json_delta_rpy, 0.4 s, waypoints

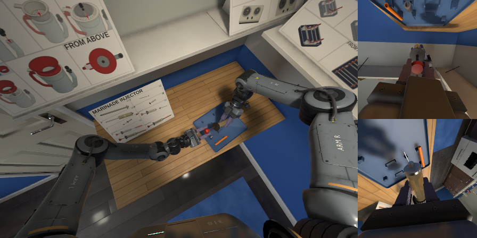R 427 -317 148, -47 36 -81, -87 -34 36, 32. L 387 -193 172, 30 -93 -19, 95 28 15, 30. Base. Head -9 69. Camera 215 -8 873, 36 -5 -93, -15 -99 0

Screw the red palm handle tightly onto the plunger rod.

{"right": {"position": {"x": 0.4, "y": 0.8, "z": 0.8}, "rotation": {"roll": -0.6, "pitch": 1.5, "yaw": 0.3}, "grip": 0.00}, "left": {"position": {"x": -0.5, "y": 3.1, "z": 1.1}, "rotation": {"roll": 10.3, "pitch": -25.5, "yaw": -7.6}, "grip": 0.00}, "base": {"forward": 0.0, "left": 0.1, "turn_left": 0.0}, "head": {"pan": 0.1, "tilt": 0.0}}
